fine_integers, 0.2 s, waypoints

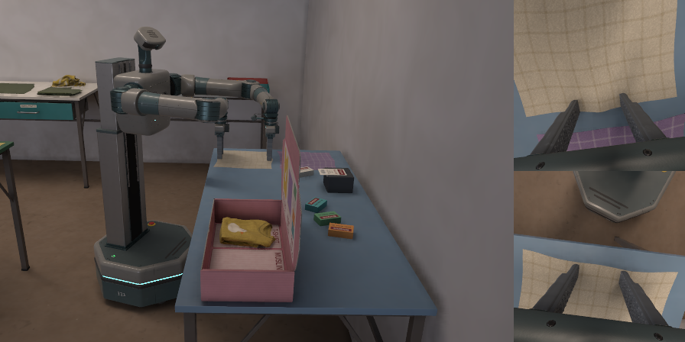R 429 58 22, 0 0 -100, -30 95 0, 70. L 670 128 22, 0 0 -100, -30 96 0, 70. Base. Camera 1259 -2016 752, -27 90 -34, 95 30 3
42904,5816,2215,4740,-31037,28,6962,67017,12829,2179,4698,-31043,9,6964,0,0,0

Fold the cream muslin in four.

42988,5848,1968,4735,-31063,8,6962,66953,12859,1870,4703,-31071,-42,6964,-1,0,2
